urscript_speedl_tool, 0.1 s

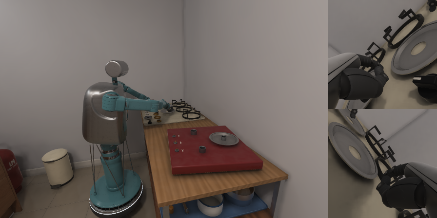R 59 501 1485, 31 92 23, 38 -34 86, 0, tips 32 78 95, 29 110 122, 5 40 64. L -102 496 1692, 29 94 18, -88 34 -34, 0, tips 33 -78 95, 29 -110 121, 5 -40 64. Base. Camera 529, -1 29 96, 100 5 0

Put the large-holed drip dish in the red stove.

speedl(in_tool([0.013, -0.018, 0.080, 0.00, 0.00, 0.00]), a=5) # right
rq_move(255) # right
set_thumb([0.000, 0.000, 0.000]) # right
set_index([0.000, 0.000, 0.000]) # right
set_middle([0.000, 0.000, 0.000]) # right
speedl(in_tool([0.001, 0.041, 0.094, 0.00, 0.00, 0.00]), a=5) # left
rq_move(255) # left
set_thumb([0.000, 0.000, 0.000]) # left
set_index([0.000, 0.000, 0.000]) # left
set_middle([0.000, 0.000, 0.000]) # left
set_base([0.000, 0.000, 0.00])
